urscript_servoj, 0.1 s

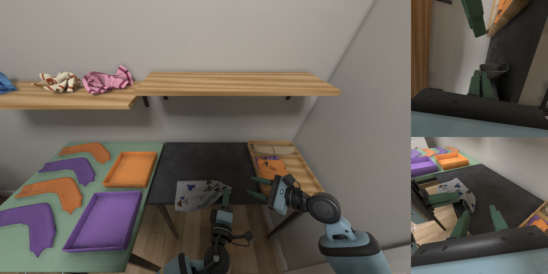R joints 16 27 -2 122 66 -58 -57, 447 -182 103, 54 71 -45, 84 -48 26, 45. L joints 29 4 -65 97 -75 -53 -11, 432 -81 77, 97 -23 -4, -4 3 -100, 3. Torso joints 438. Base. Head 0 42. Camera 180 0 596, 74 0 -67, 0 -100 0
servoj([0.2736, 0.4737, -0.0422, 2.1344, 1.1486, -1.0176, -0.9890]) # right
rq_move(151) # right
servoj([0.5017, 0.0622, -1.1386, 1.6947, -1.3166, -0.9329, -0.1879]) # left
rq_move(248) # left
set_torso([0.438])
set_base([0.000, 0.000, 0.0000])
set_head([0.0009, 0.7329])

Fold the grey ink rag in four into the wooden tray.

servoj([0.2657, 0.4563, -0.0435, 2.1028, 1.1868, -1.0043, -0.9933]) # right
servoj([0.5225, 0.1090, -1.0885, 1.8248, -1.0899, -0.8935, -0.3866]) # left
rq_move(246) # left
set_base([0.000, 0.000, 0.0001])
